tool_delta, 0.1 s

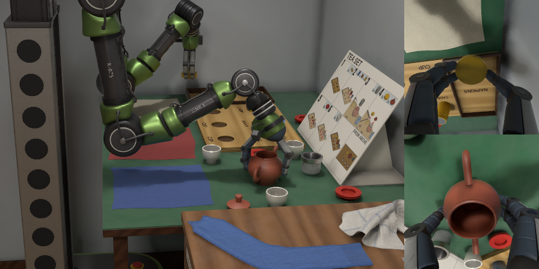R 184 722 1633, 0 100 0, -90 0 44, 85, tips 0 -51 145, 12 52 146, -12 51 147. L -31 650 2292, 0 100 -1, 8 1 100, 47, tips 0 32 145, 12 -33 146, -12 -31 146. Base. Camera 763, 1 36 93, 100 -2 0

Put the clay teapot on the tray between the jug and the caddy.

R500500488500500500485t500524498i500478499m500480499 L500500500500500500485t500487497i500514498m500509498 B500500500
